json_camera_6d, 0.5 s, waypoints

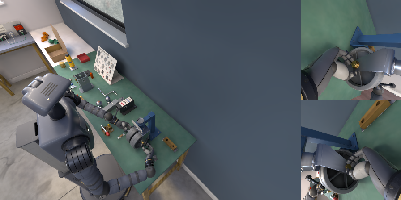R -51 344 1157, -64 -57 51, 67 -10 74, 12, tips 14 32 124, 24 60 125, 6 58 125, -10 43 56, -22 42 51. L -164 258 1236, 64 58 -51, -53 -15 -84, 28, tips 15 -26 125, 23 -70 126, 6 -67 126, -10 -40 66, -22 -39 59. Base. Camera 1178, -2 -65 -76
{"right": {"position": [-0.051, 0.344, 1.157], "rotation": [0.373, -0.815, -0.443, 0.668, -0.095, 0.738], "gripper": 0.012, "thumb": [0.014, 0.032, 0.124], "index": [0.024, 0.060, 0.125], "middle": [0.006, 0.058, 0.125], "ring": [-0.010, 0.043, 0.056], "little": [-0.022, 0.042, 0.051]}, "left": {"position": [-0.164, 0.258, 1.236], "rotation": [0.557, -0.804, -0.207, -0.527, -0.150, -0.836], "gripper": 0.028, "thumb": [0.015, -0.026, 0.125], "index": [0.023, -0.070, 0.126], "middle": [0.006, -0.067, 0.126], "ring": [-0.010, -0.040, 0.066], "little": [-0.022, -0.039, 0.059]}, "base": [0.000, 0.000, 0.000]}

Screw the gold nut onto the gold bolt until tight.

{"right": {"position": [-0.052, 0.342, 1.158], "rotation": [0.373, -0.815, -0.443, 0.667, -0.096, 0.739], "gripper": 0.000, "thumb": [0.019, 0.055, 0.116], "index": [0.021, 0.044, 0.119], "middle": [0.006, 0.051, 0.122], "ring": [-0.010, 0.043, 0.056], "little": [-0.021, 0.041, 0.052]}, "left": {"position": [-0.157, 0.250, 1.239], "rotation": [0.567, -0.800, -0.195, -0.517, -0.162, -0.840], "gripper": 0.027, "thumb": [0.015, -0.026, 0.125], "index": [0.024, -0.068, 0.125], "middle": [0.006, -0.068, 0.125], "ring": [-0.010, -0.040, 0.066], "little": [-0.021, -0.039, 0.059]}, "base": [0.000, 0.000, 0.000]}
